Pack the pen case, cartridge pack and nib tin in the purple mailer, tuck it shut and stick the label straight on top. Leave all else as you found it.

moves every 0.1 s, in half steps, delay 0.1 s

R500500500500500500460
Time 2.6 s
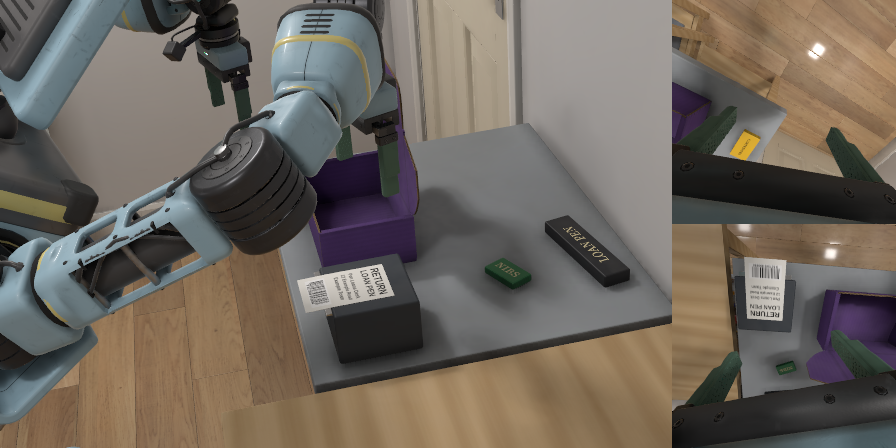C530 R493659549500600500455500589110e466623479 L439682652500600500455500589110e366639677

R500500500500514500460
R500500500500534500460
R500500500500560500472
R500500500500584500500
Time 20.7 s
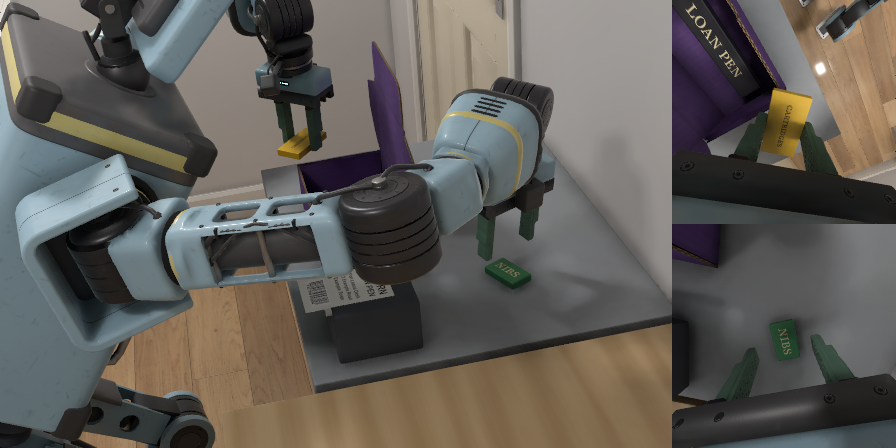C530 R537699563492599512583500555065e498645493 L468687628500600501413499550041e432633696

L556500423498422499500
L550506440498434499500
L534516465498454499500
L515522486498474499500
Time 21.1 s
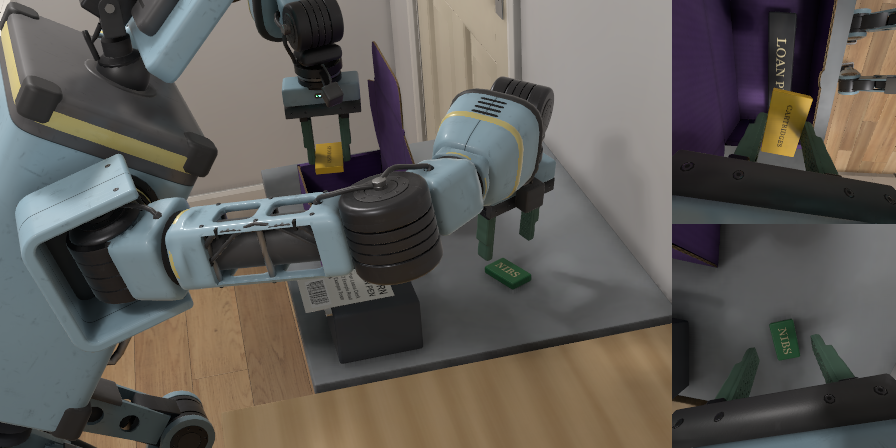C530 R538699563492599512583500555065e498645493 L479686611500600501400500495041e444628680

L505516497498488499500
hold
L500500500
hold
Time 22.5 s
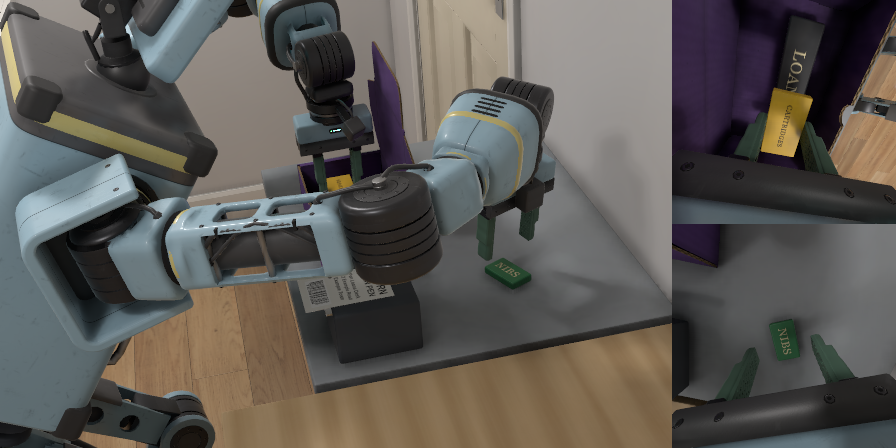C530 R537699563492599512583500555065e498645493 L481700609500600500401500484041e447633679

L500524500
L500516500
L500510500
L500506500502500501510
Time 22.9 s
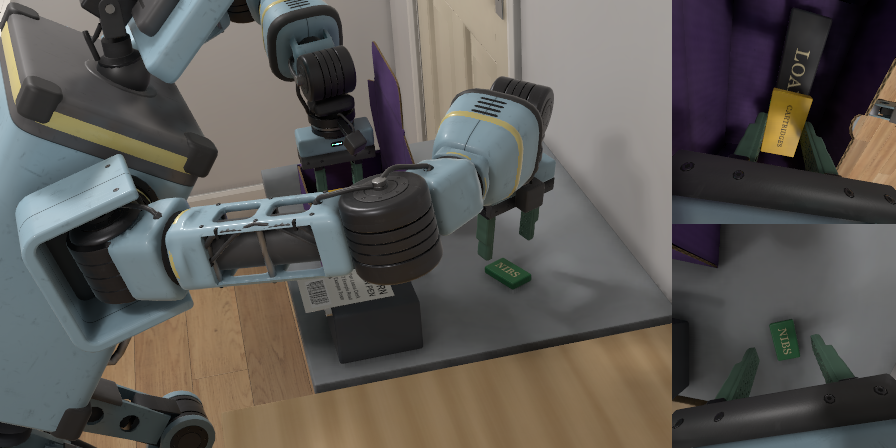C530 R537699563492599512583500555065e498645493 L481705609501600500401501484041e448636679

hold
L500500500500500500500
hold
L500500500
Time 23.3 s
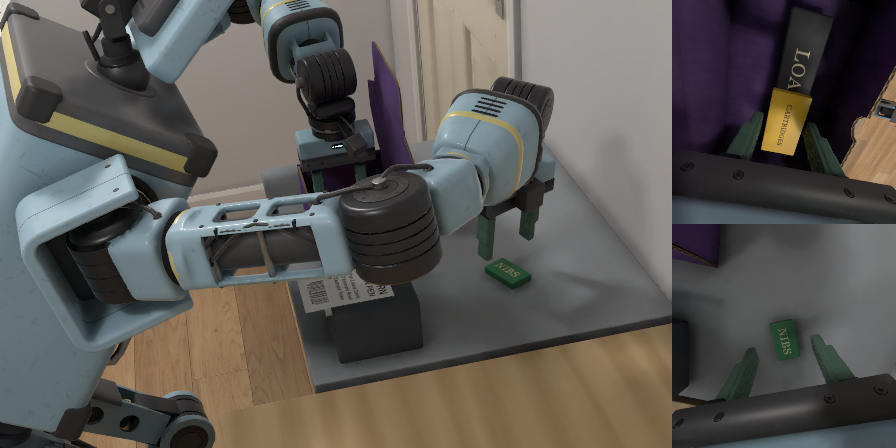C530 R537699563492599512583500555065e498645493 L481705609500600500401501484051e448636678

hold
hold
R501510498 L500488500
R501520498 L500470500
R501528496500502500500 L497446501498500499500
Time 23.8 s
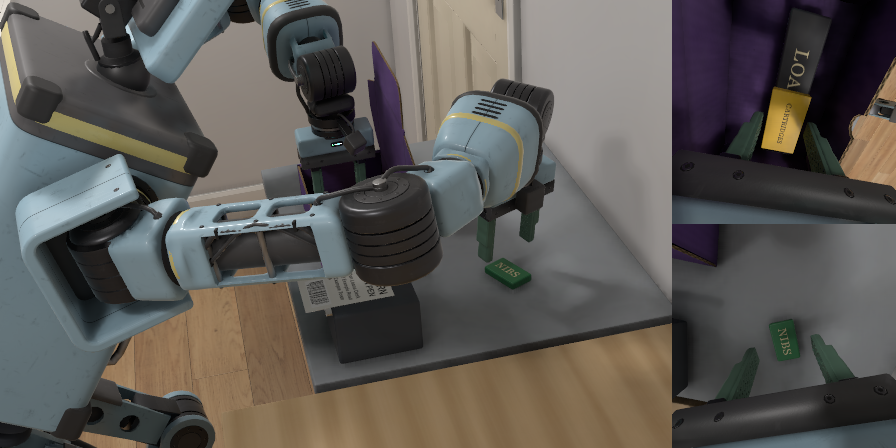C530 R538701563492599512583500555065e498645493 L481704609500600500401501484051e448636678

R501530496 L490430505496500499500
R501530496500502500500 L472430516495502496500e462464532
R501530498 L450442530492504493489e445470554
R500526500 L432454550488506492500e425486577
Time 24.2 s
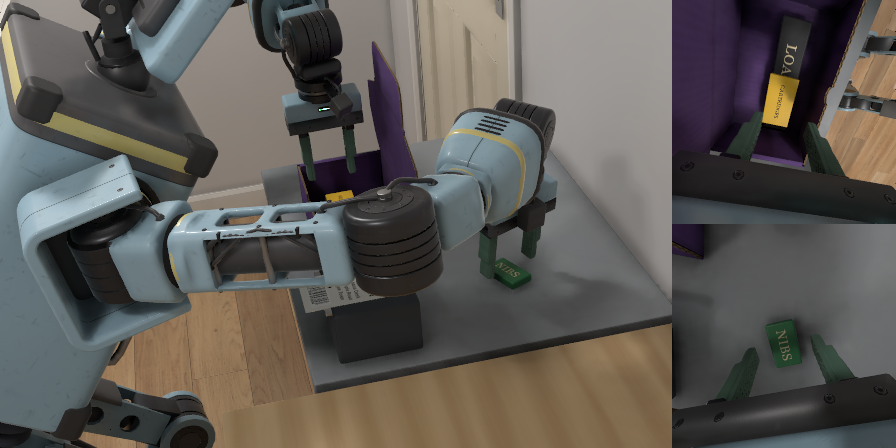C530 R538707562492599512584500554065e499648492 L477690611503600497401502485051e443630682

R500518500500500500467 L423466564486506491500e408504592
R500512500 L438474577485504495500e403520589
R500506500 L465478585486502498500e404530579
L498480594484500503500e412536564
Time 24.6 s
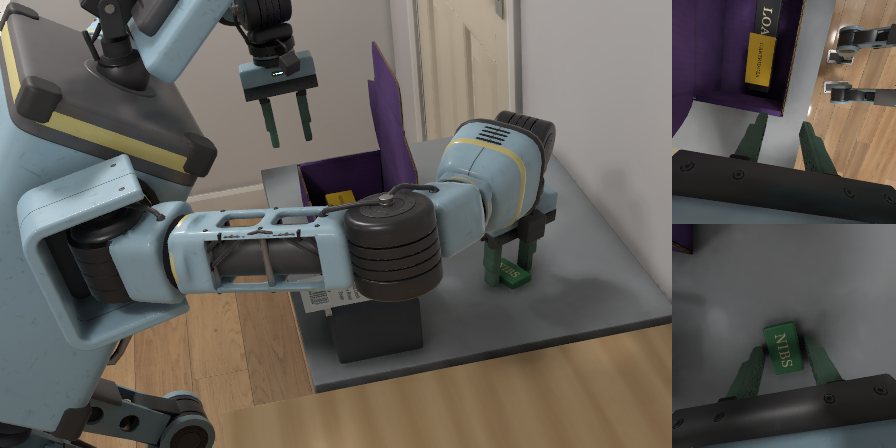C530 R538711562492599512584500554042e499650492 L463682626508599486401506488040e425630700

R500502500 L520480601484498505500
L528482597486496506500
R500502500500500500496 L524484583488496505500
L517490560491496503500
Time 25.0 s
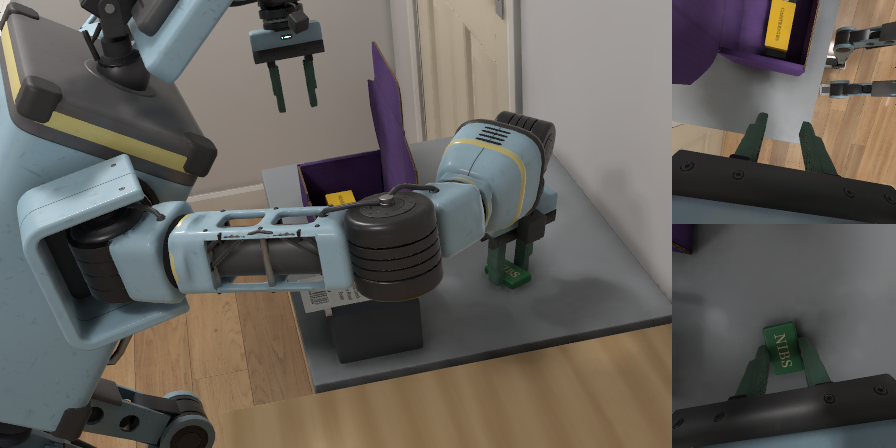C530 R538711562492599512584500554035e499650492 L467678647505597475401502486040e408637712

L511494537494496500500
L505498516
hold
hold
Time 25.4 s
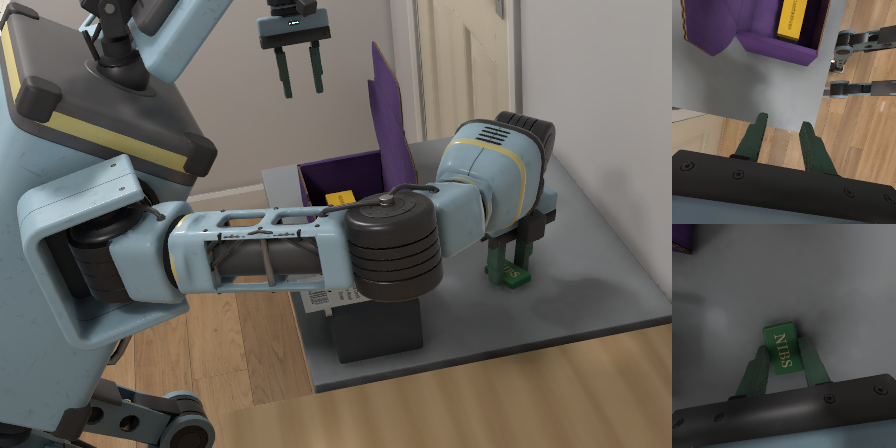C530 R538711562492599512584500554035e499650492 L469677654505596471401501484040e404640714

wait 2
R500490500
R499474497500502500500
R487450494499504496500
R471432486498508493500 L500500500
